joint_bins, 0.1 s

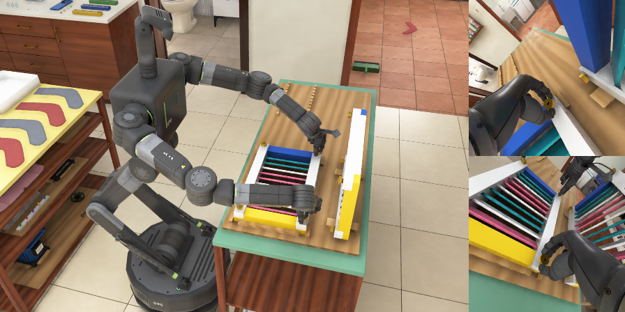R joints 78 26 -74 41 110 -75 -77, 612 -189 79, 0 0 -100, 10 100 1, 22, tips 15 29 125, 24 66 125, 6 65 125, -10 40 66, -21 39 60. L joints 79 14 -82 57 44 -105 117, 611 192 77, 0 0 -100, -21 -98 0, 21, tips 15 -28 125, 24 -64 126, 7 -65 126, -10 -40 66, -21 -39 60. Torso joints 291. Base. Camera 703 -1222 1171, -24 74 -63, 96 28 -3

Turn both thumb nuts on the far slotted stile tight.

126 140 124 153 119 150 168 14 129 130 126 128 129 127 128 128 128 128 128 128 128 128 128 129 139 121 148 128 140 113 33 128 121 126 127 132 127 128 131 127 128 128 128 128 128 127 128 128 128 128
